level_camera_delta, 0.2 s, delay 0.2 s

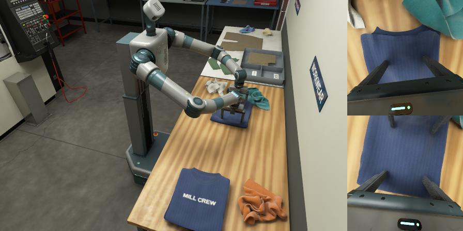R 407 1098 1296, 10 95 29, 95 0 -33, 128. L 464 1085 1454, 0 100 0, 95 -1 -32, 126. Base. Camera 1941, -1 63 77, 100 2 0

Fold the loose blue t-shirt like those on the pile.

R499502500500500501500 L500507500
